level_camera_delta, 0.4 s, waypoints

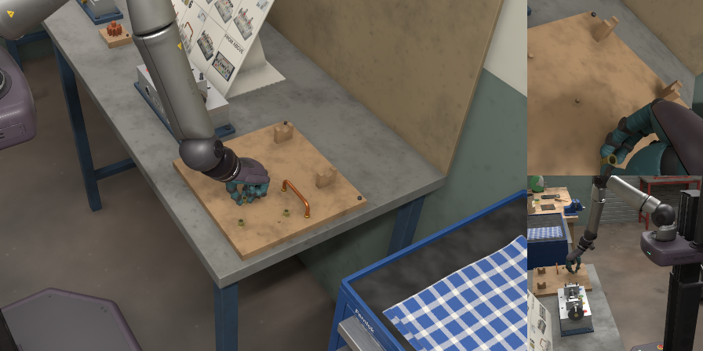R -13 956 941, -1 100 0, 76 0 65, 5, tips 15 38 124, 24 57 126, 6 58 125, -9 41 63, -21 39 56. Base. Camera 971, 2 69 73, 100 -3 0

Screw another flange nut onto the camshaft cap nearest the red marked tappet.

R500481500500500500495t501510497i499495498m500495498r500500496l500501497 B500500500
